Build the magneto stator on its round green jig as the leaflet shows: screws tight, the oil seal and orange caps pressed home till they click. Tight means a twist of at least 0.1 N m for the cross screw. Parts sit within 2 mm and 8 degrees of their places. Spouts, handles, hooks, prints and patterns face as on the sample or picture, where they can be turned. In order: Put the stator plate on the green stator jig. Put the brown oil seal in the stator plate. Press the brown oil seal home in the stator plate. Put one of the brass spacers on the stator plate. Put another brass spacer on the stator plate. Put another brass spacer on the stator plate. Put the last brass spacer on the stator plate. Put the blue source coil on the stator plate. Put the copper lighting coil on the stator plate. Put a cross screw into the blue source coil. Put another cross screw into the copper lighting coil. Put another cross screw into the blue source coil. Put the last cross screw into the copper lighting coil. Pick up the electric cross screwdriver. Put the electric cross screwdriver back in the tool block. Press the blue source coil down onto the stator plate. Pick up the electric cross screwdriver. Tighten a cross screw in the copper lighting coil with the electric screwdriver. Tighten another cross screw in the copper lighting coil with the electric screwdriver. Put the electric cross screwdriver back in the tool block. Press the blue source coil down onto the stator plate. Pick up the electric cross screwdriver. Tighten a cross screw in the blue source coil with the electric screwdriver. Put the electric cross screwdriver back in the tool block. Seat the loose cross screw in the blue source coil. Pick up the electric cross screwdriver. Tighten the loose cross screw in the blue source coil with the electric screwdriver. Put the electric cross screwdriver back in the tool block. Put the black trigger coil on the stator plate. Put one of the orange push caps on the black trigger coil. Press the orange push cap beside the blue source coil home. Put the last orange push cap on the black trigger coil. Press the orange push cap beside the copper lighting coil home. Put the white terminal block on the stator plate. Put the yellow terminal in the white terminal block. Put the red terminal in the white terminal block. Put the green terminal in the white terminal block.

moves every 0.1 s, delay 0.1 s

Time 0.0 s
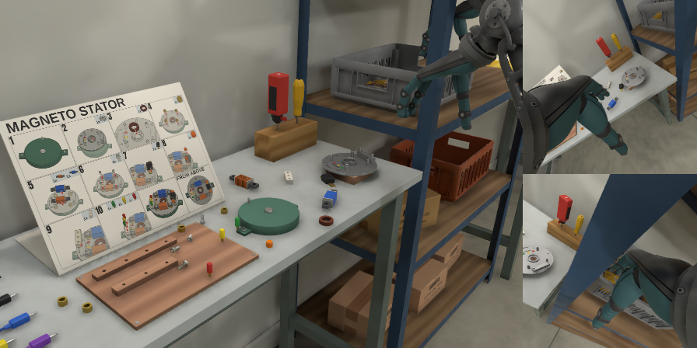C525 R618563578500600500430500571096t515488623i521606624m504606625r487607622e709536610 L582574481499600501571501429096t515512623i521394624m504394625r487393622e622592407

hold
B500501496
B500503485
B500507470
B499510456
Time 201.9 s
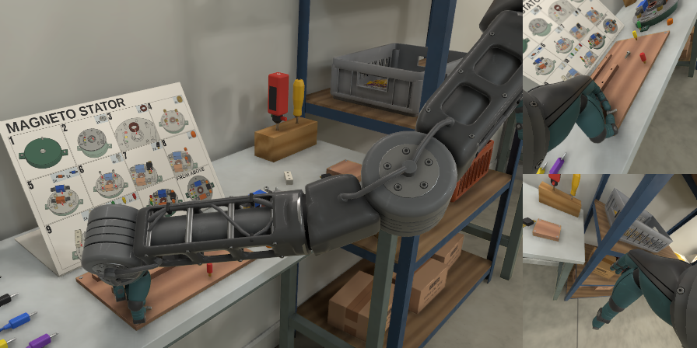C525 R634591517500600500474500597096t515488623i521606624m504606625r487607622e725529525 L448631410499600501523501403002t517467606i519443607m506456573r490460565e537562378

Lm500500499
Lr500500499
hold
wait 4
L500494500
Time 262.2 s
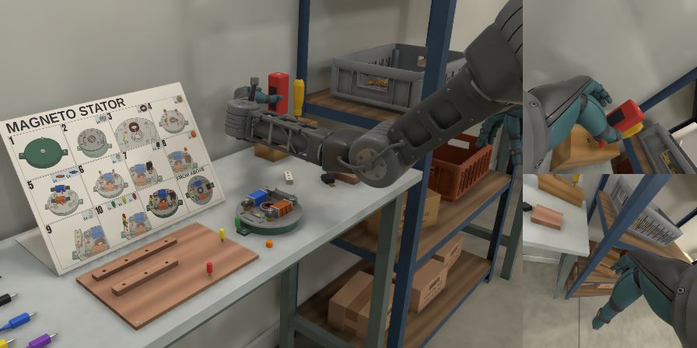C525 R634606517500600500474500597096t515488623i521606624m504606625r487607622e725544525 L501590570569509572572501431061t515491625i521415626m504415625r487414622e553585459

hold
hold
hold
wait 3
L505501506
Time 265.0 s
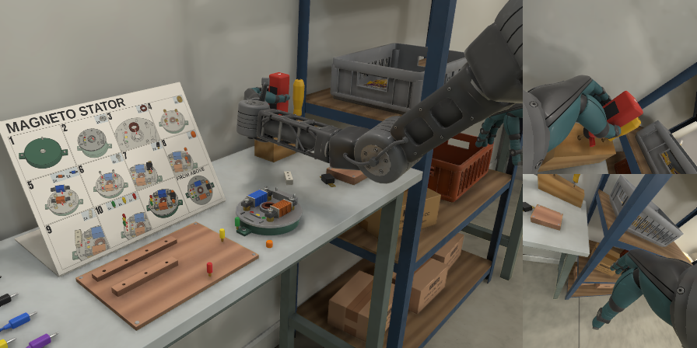C525 R634606517500600500474500597096t515488623i521606624m504606625r487607622e725544525 L507591577569509572572500431040t515482625i521428626m504427626r487428622e556584462

Lt504458485i500525492m500513496r501507498
Lt505455481i499527490m500514495r501508498
Lt505455481i499528490m500515495
Lt505455481
hold
Lm501515495
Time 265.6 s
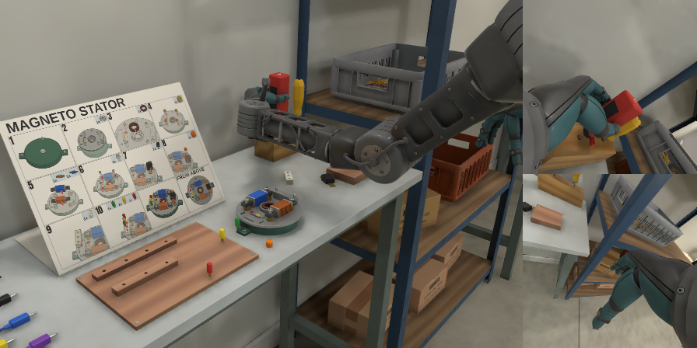C525 R634606517500600500474500597096t515488623i521606624m504606625r487607622e725544525 L508591577569509572572500431035t515480624i522430626m504429625r488428622e556584462

hold
L500493500
L500482500
L499469500
L498457501e493500494
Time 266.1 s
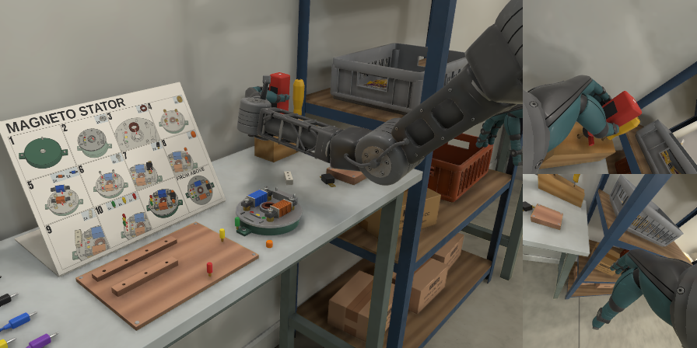C525 R634606517500600500474500597096t515488623i521606624m504606625r487607622e725544525 L508590576569511572572497431035t510478624i521428626m503427626r487426622e556585461

L497445502r501509498e490498494
L496436502506500501500t513458482m502519494r501509498e492495498
L497499503500500500500e501500500
hold
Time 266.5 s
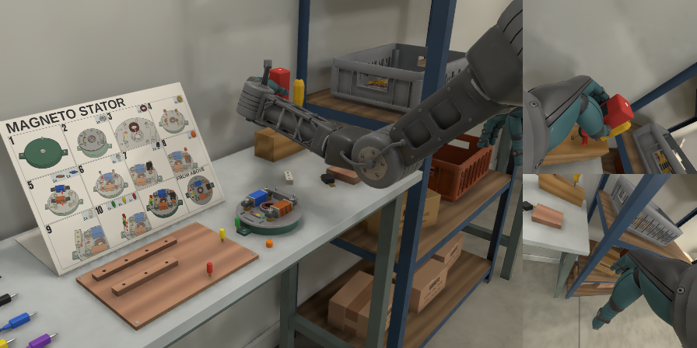C525 R634606516500600500474500597096t515488623i521606624m504606625r487607622e725544525 L508583576569511571572495431034t502477622i522428626m504426626r487424622e554585460

hold
L500499498501500501500t514457483m500517494r500507498
hold
hold
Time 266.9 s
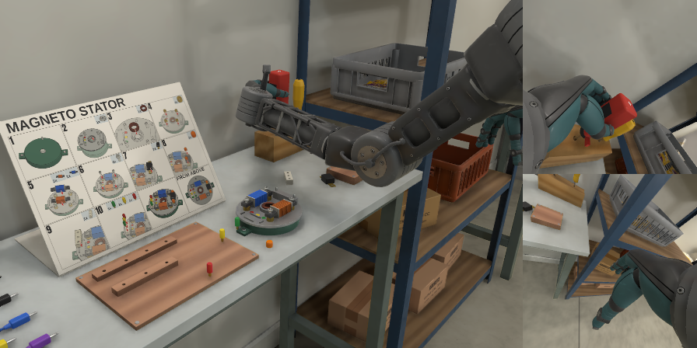C525 R634606517500600500474500597096t515488623i521606624m504606625r487607622e725544525 L508586577569512571572496431035t503478623i523429626m505427626r488426622e554585460

L500498500
L500496500
L500495500t514456482m500516495r500505499
L499493500
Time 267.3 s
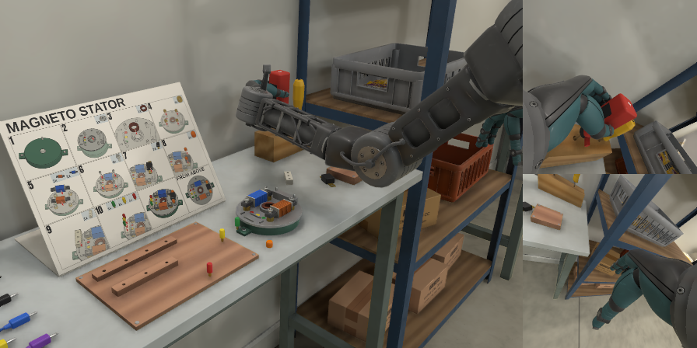C525 R634606517500600500474500597096t515488623i521606624m504606625r487607622e725544525 L508586577569512571572496431035t502478623i523429626m505427626r488425622e554586460

L499492500
L499491500
hold
hold
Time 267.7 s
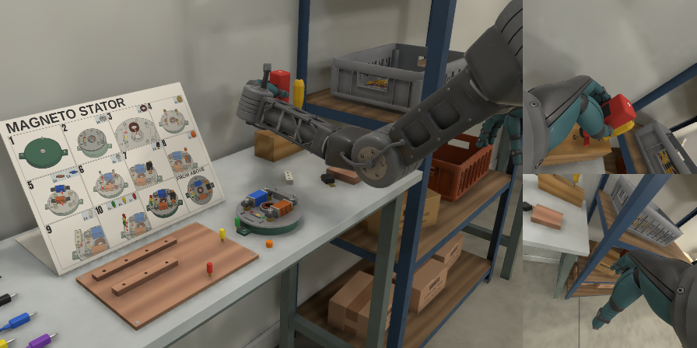C525 R634606517500600500474500597096t515488623i521606624m504606625r487607622e725544525 L509586576569513571572495431034t501477622i522429626m504427626r488425622e554586460

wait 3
L498494501
L498495501
hold
hold
L499496500
